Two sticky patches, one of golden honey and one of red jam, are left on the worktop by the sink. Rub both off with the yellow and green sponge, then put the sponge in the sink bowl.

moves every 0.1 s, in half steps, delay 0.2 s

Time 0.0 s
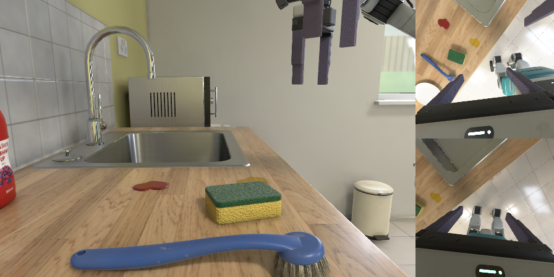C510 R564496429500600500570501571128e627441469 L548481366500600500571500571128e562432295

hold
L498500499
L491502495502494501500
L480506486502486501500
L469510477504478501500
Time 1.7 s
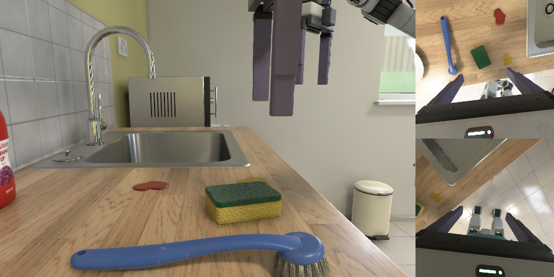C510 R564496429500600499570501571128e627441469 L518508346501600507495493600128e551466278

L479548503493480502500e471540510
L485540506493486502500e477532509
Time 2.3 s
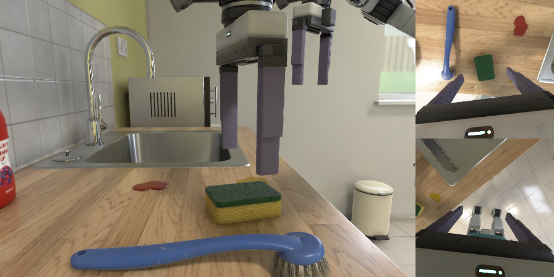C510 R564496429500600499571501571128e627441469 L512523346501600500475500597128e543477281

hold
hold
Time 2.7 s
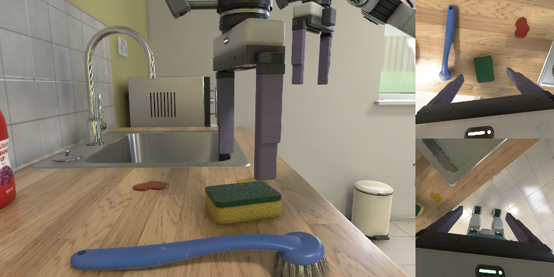C510 R564496429500600500570501571128e627441469 L511524346500600500473500596128e543478281

L501548498
L500560500498502499500
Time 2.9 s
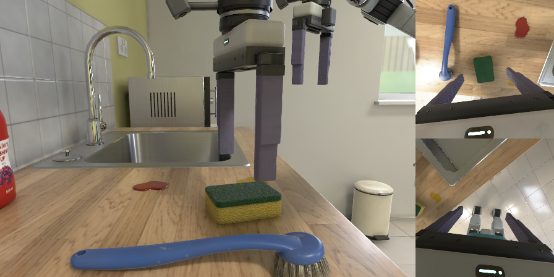C510 R564496429500600500570501571128e627441469 L512525346500600500473500596128e543477281

L502550501
L502534501500500500460
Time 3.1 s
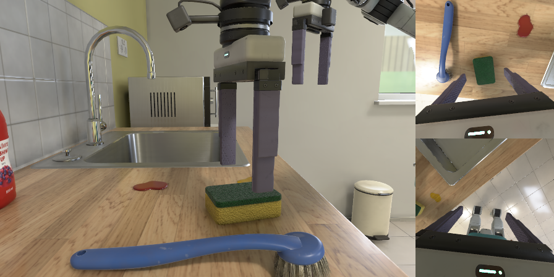C510 R564496429500600500570501571128e627441469 L512532346500600500474500596094e545476280

L501516498502500501460
L500506500502500501473
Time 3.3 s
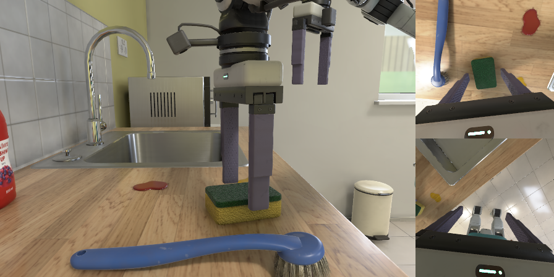C510 R564496429500600500570501571128e627441469 L512537346501600499474501597084e545476280

L500502500
hold
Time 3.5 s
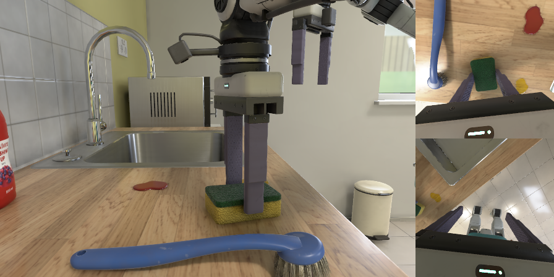C510 R564496429500600500570501571128e627441469 L512538346500600500474500597048e546475279

hold
L500492500
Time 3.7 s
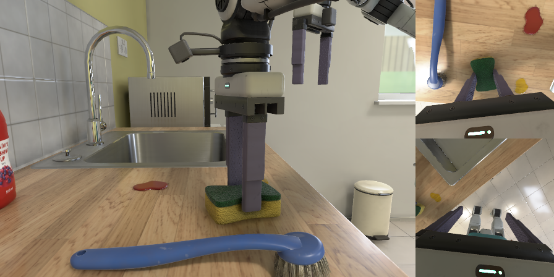C510 R564496429500600500570501571128e627441469 L512538346500600500474500597048e546475279

L502480501
L503462513
